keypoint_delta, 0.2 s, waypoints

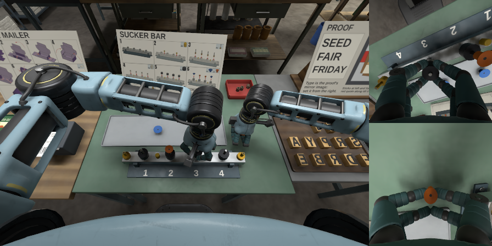R 210 548 286, 1 100 0, -12 0 -99, 6, tips 18 -11 108, 19 11 108, -19 7 106, -19 -7 106. L 41 460 187, 0 100 0, -91 0 40, 8, tips 18 12 130, 19 -12 130, -19 -11 130, -19 12 130. Base. Head 0 57. Camera 561, 0 84 54, 100 0 0

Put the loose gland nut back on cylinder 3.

R500492500500501494502501506t500501500i500497498m500503501r500498501 L500500500507500497493500503t499495499i503508497m504508497r504492497 B500500500 E499500
